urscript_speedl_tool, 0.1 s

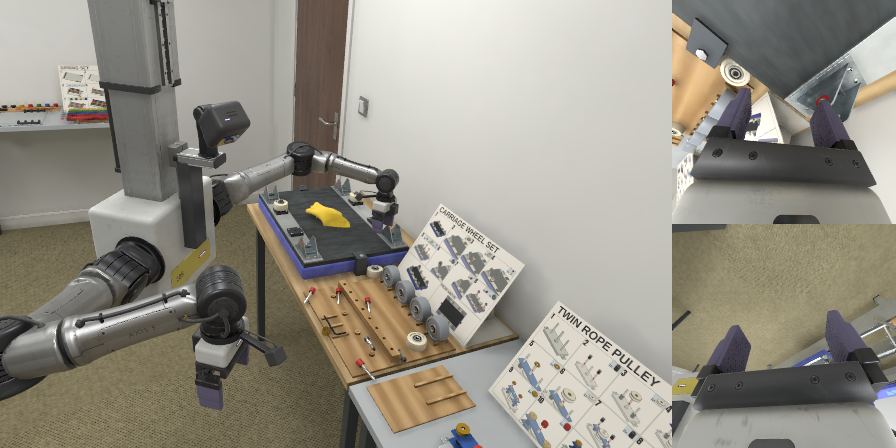R -148 617 590, 0 100 0, -23 0 -97, 94. L 226 787 1522, 1 100 -7, 55 5 83, 74. Base. Camera 932, 3 46 89, 100 -7 0

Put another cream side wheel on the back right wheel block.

speedl(in_tool([0.000, 0.000, 0.000, 0.00, 0.00, 0.00]), a=5) # right
rq_move(0) # right
speedl(in_tool([-0.095, -0.194, 0.115, 0.10, -0.19, 0.15]), a=5) # left
rq_move(55) # left
set_base([0.000, 0.000, 0.00])
